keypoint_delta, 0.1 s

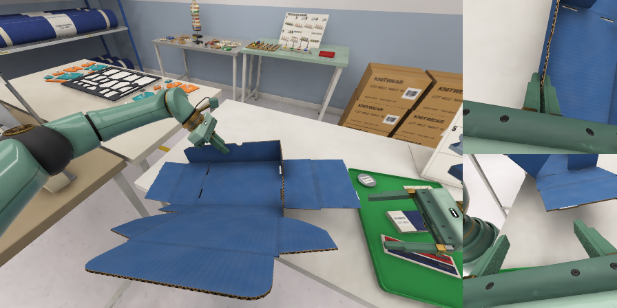R 339 382 184, -86 46 20, 18 -9 98, 98. L -20 390 427, 68 72 -12, -17 -1 -99, 3. Base. Head 7 44. Camera 1286, 0 69 72, 100 0 0

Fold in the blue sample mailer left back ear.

R499500500501500500501500500 L486497503516482503514482494 B500500500
